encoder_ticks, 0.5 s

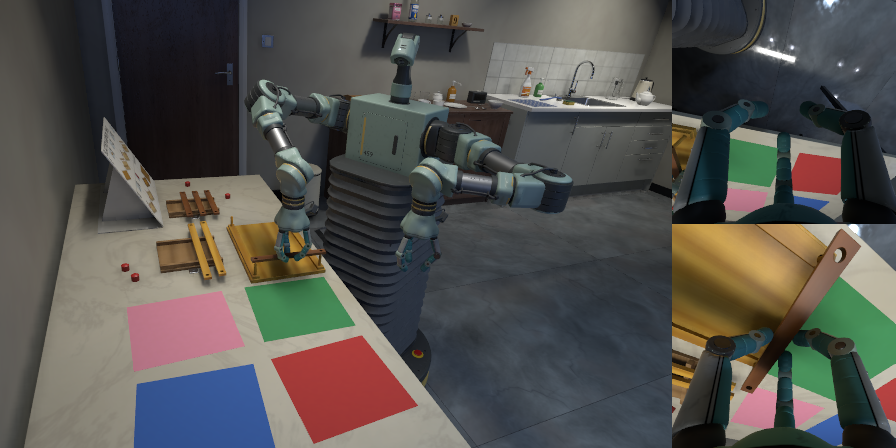R joints 105 5 -125 86 129 -69 29, 513 -7 71, 0 0 -100, 50 87 0, 24, tips 0 -23 147, 16 11 146, -15 11 146. L joints 87 64 -88 128 124 -110 24, 380 297 117, 0 0 -100, -26 97 0, 42, tips 0 29 147, 25 -15 147, -25 -14 147. Torso joints 339. Base. Camera 1347 702 693, -75 -51 -43, -59 80 9
3246,2110,624,3027,3516,1259,2378,24,0,-23,147,16,11,146,-15,11,146,3039,2779,1046,3505,3457,802,2321,42,0,29,147,25,-15,147,-25,-14,147,339,0,0,2048

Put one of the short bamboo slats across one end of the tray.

3224,2107,617,3016,3497,1271,2381,19,0,-20,146,14,9,145,-14,10,145,3039,2779,1046,3505,3457,802,2321,42,0,29,147,24,-15,147,-25,-14,147,339,0,0,2048
